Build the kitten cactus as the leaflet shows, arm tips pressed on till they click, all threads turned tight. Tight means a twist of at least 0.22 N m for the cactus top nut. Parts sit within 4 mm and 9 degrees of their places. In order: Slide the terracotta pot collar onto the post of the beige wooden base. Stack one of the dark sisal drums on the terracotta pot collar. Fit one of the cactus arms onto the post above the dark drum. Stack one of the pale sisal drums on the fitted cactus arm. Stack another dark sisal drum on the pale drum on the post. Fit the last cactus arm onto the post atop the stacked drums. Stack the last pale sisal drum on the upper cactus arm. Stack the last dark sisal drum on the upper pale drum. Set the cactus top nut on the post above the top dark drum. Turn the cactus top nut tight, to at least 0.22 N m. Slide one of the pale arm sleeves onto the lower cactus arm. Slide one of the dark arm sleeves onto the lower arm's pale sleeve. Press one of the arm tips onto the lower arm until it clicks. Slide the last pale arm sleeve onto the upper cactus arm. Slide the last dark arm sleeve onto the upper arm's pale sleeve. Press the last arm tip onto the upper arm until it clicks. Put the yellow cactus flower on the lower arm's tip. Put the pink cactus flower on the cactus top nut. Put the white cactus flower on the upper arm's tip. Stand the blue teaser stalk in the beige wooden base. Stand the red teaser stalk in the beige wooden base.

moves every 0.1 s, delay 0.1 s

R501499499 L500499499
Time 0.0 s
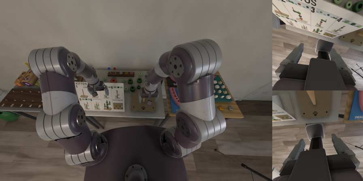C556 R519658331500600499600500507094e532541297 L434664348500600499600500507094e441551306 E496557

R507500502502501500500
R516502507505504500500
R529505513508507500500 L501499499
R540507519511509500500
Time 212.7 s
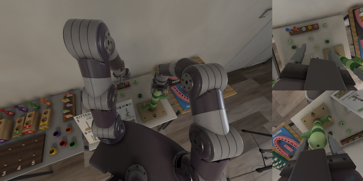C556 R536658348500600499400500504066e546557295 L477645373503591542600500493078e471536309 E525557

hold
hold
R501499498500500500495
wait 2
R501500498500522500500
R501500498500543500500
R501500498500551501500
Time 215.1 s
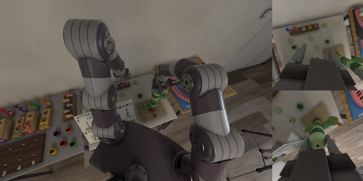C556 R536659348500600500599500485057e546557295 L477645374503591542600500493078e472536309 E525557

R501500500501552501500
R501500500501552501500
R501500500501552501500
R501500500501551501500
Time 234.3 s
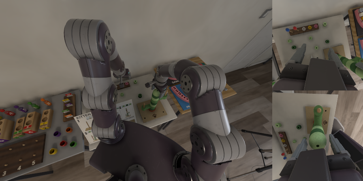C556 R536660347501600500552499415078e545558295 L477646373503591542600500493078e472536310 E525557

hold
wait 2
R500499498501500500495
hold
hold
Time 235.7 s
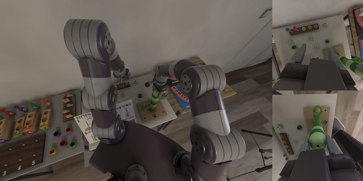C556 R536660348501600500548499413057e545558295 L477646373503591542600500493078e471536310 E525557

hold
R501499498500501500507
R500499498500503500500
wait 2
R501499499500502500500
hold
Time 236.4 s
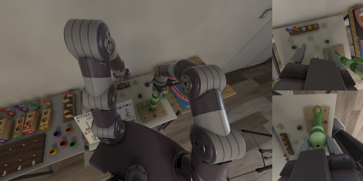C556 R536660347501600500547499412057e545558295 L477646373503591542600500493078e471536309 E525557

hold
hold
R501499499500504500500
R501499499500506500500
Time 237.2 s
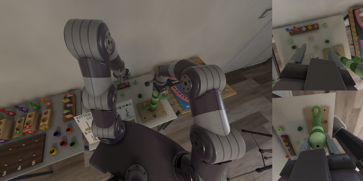C556 R536660348501600499543499410057e545558295 L477646373503591542600500493078e471536310 E525557

R500499498500503500500
R500499498500505500500
hold
hold
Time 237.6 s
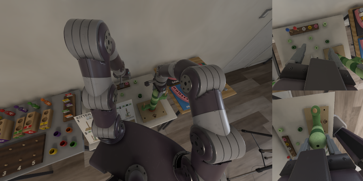C556 R536660348501600499540499408056e545558295 L477646373503591542600500493078e471536309 E525557

R501499499500502500522
hold
hold
R500499498501500500500
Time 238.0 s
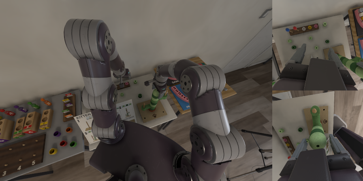C556 R536660348501600499538499408078e545558295 L477646373503591542600500493078e471536310 E525557

hold
hold
hold
R501488499 L501509498498503502500
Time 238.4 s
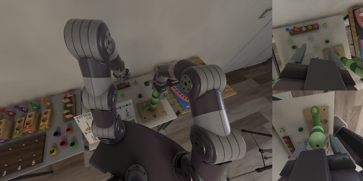C556 R536660347501600500538500408078e545558295 L477646373503591542600500493078e471536310 E525557

R502475498500499500500 L501520497496507503500
R507465496500495498500 L502530496495511504500
R515462492501491497500 L502538494493515505482
R528472485502489496500 L502542494492516505500
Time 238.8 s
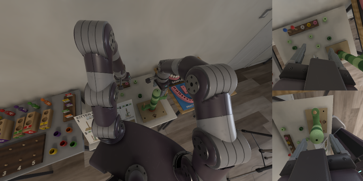C556 R538649347503600501543499410078e546553291 L477657372504593536598504480078e472540317 E525557

R540486479503488494500 L502544494493517505500
R546501476503489494500 L503545494494517504500
R547510476503490494500 L503545494494517503500
R546514476504491494500 L502546494495517502500
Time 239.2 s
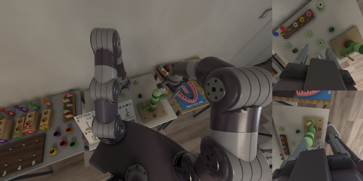C556 R555645339509599506557500418078e552545281 L478677370505597524589506455060e473552334 E525557

R546515476504492494500 L502548495495518501500
R546514476504493494500 L503548496496518500500
R546514476504494494500 L503550495497518500500
R546515476504496494500 L503550495499518499500
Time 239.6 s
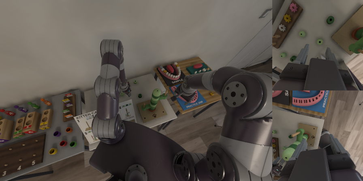C556 R575651329515598514567500426078e558544274 L479698368509599514574503432060e473570348 E525557

R546515476504497494500 L503549496500518498500
R546514476505497494500 L502547496500516498500
R545514476505498495500 L502541497500513498500
R545513476504499495500 L501529498501508499500
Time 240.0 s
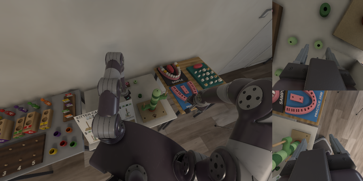C556 R594658319522595522571500429078e566545270 L480720366515598509554499416060e472591356 E525557

R546513476504500494500 L501517499
R547513475504500494500 L501507499
R544513476504500495500 L500502499
R536510481503501496500
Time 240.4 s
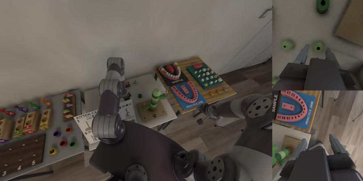C556 R613664310527592528572500430078e573551265 L481727366516598509550500413060e471601358 E525557

R525507486
R513503492
R505500497
R501499499
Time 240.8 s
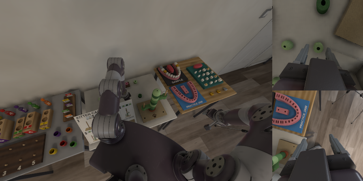C556 R622667305530591530571500430078e578555262 L480727366516598510550500413060e471601358 E525557

hold
hold
hold
L501499499
R499500499
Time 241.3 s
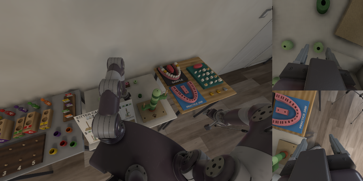C556 R622667305530591530571499429078e578555262 L480727366516598510550500413060e471601358 E525557

hold
hold
hold
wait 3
L500500498
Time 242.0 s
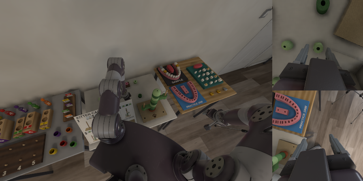C556 R622667305530591530571499429078e578556262 L481727366516598510550500413060e471601358 E525557

L500501496
L501502495
L501503497
L500504498
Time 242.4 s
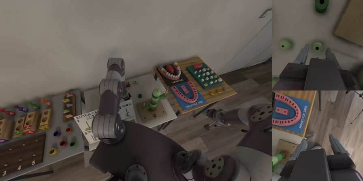C556 R622667305530591530571499429078e578556262 L481728365516598509550500413060e471601358 E525557

L500504499
L500505499
L500505499
L500505499
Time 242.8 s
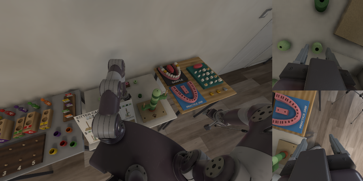C556 R622667305530591530571499429078e578556262 L481731365516598509550500413060e472604358 E525557

L500505500
L500505500
L500504499
L500504499
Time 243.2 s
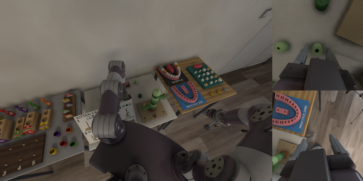C556 R622667305530591530571499429078e578556262 L481733365516598509550500413060e472606358 E525557

L499505499
L499505499
L500504499
L500502499
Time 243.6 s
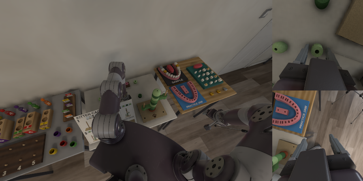C556 R622667305530591530571499429078e578556262 L481736365516598510550500413060e471609358 E525557

hold
hold
L500499499500500499460
L500499499500500499460
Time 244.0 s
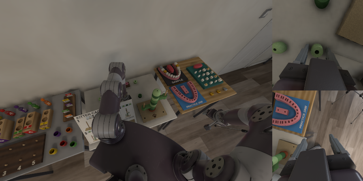C556 R622667305530591530571499429078e578556262 L481736365516598509550500413060e471609358 E525557

L500499499500500500460
L500500500500500500490
L500500500500500500490
L500499499500500500490
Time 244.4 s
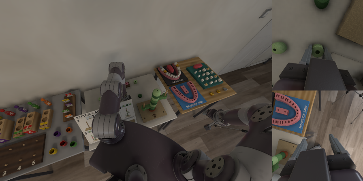C556 R622667305530591530571499429078e578556262 L481736365517598509550499413039e471610358 E525557

hold
hold
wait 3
L500488500
L500474500
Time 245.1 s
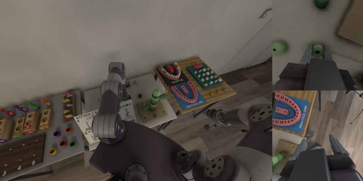C556 R622667305530591530571499429078e578556262 L481736365517598509550499413039e471609358 E525557

L503461500500495500500
R500499499 L507453502500491500500
L514451506500489500500
L521454509499489500500
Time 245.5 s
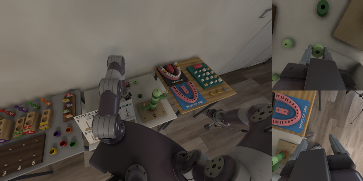C556 R622667305530591530571499429078e578556262 L482721366516598511556500417039e473594357 E525557

L529458510499490499500
L534461510500491499500
L533462501500492500500
L529460489500492500500
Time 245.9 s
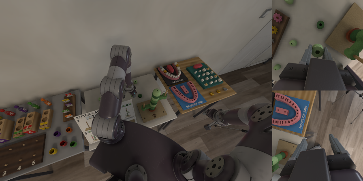C556 R622667305530591529571499429078e578556262 L494702371514598513568500427039e483577350 E525557

L522462474500491499500
L515467463500491499500
L514472457499492499500
L517478455499494499500
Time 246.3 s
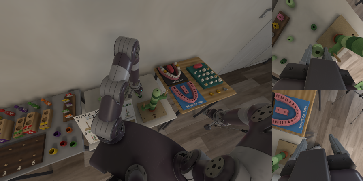C556 R622667305530591529571499429078e578556262 L503686362512598516577501436039e491561338 E525557

L522486459
L524493465499500500500
L520497476
L514499485
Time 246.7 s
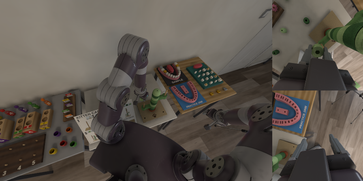C556 R622667306530591530571499429078e578556263 L512679346512598516580500441039e498554325 E525557

L507500492
hold
hold
hold
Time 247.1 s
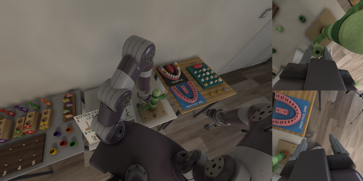C556 R622667306530591530571499429078e578556262 L516679342512598515580500440039e501554323 E525557

hold
hold
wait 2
L498506499
L498512498
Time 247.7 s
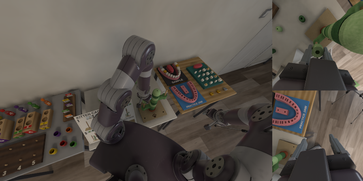C556 R622667305530591530571500429078e578556262 L516679342512598515580500440039e501554323 E525557

L498514498
L498513498
L498514499
L499517499
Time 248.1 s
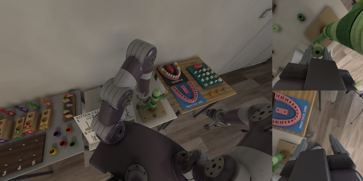C556 R622667305530591530571500429078e578556262 L515685342512598515580500440039e504559326 E525557

L499526499
L499536499
L499531500
L499522500
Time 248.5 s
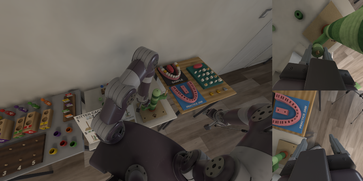C556 R622667305530591530571500429078e578556262 L515698342511598515580500440039e508570332 E525557

L499514499
L499510498
L500505499
hold
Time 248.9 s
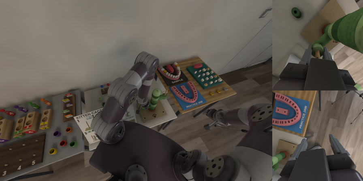C556 R622667305530591530571500429078e578556262 L515704341512598515580500440039e510577335 E525557

hold
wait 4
L499499500500500500521
hold
hold
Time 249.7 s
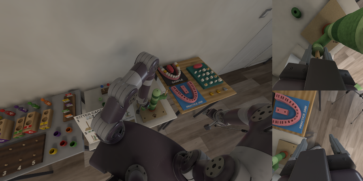C556 R622667305530591530571500429078e578556262 L515704342511598515580500440044e511578335 E525557

hold
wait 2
L498488497
L497475495
L495461493
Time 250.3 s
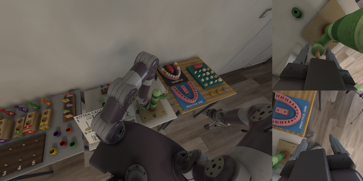C556 R622667305530591530571500429078e578556262 L515702341511598515580500440060e510576334 E525557

L493454495500499500500
L487460507500495500500
L481474523500490500500
L476491536499486500500
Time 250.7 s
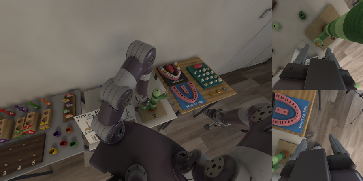C556 R622667306530591530571500429078e578556263 L512685341511598516582500443060e502559328 E525557

L472506543500484500500
L470514544500485500500
L470516544500485500500
L467518541501485501500
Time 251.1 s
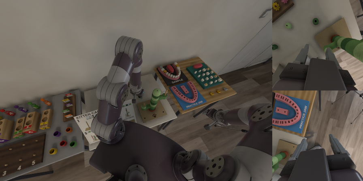C556 R622667305530591530571500429078e578556262 L501686358508598517592499461060e491560335 E525557

L463520537501486501500
R499499499 L459521531501486500500
L454522524501486500500
L450521515501486500500
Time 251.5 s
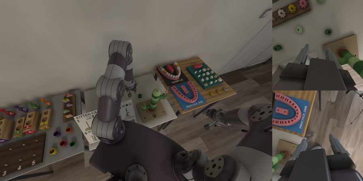C556 R622667305530591530571500429078e578556262 L487694374504598519598500482060e481570345 E525557

L447520507500485500500
L446520498500484500500
L447518491501485501500
L447517485501484501500
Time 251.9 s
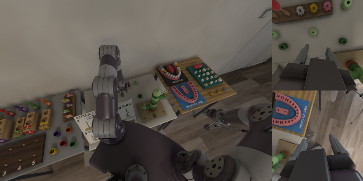C556 R622667305530591530571500429078e578556262 L466703377500598519600499504060e467578351 E525557

L448517481500484501500
L449517479500484501500
L450517479500484501500
L450520480500484501500
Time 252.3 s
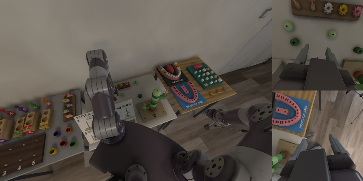C556 R622667305530591530571500429078e578556262 L445711371496598518597499526060e450585350 E525557

L452522481500484500500
L458523484500486500500
L466524488500489501500
L478521493
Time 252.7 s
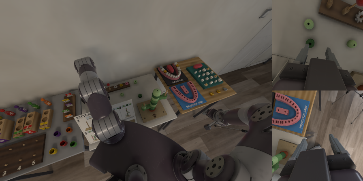C556 R622667305530591530571500429078e579556262 L425720364492598517588499547060e434594347 E525557

L489516497500498501500
L496508498
hold
hold
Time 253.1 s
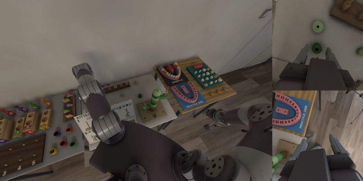C556 R622667305530591530571499429078e579556262 L419727362491598516586500552060e429601345 E525557

hold
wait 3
L501500499
L501502498
L501504497
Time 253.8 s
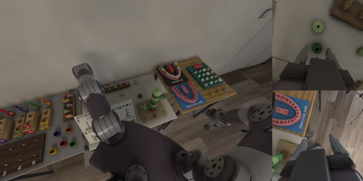C556 R622667305530591530571499429078e578556262 L419727362490598516586500552060e429601345 E525557

L501505498
L502504498
L502504498
L501504498
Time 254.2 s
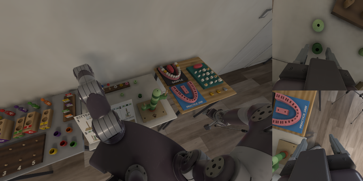C556 R622667305530591530571499429078e578556262 L419730361490598516586500552060e429603346 E525557

L500505498
L500505499
L500505499
L500504499
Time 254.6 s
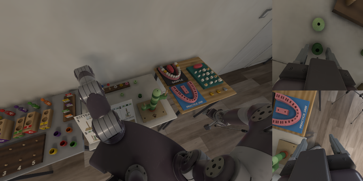C556 R622667305530591530571499429078e578556262 L419732361490598516586500552060e429606346 E525557

L501504499
L501504499
L500505499
L500505499
